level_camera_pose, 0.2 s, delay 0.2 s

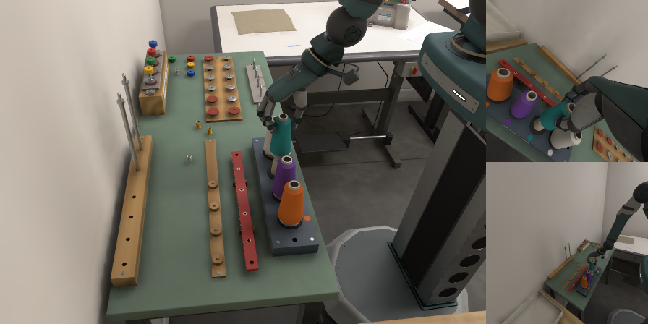R 91 505 683, 2 100 -2, -99 2 -12, 31, tips 16 26 125, 23 72 125, 4 72 124. Base. Camera 1513, 0 67 74, 100 0 0
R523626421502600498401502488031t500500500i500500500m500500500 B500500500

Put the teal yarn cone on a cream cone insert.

R523639421502600498401502488017t500509498i500495499m500495499
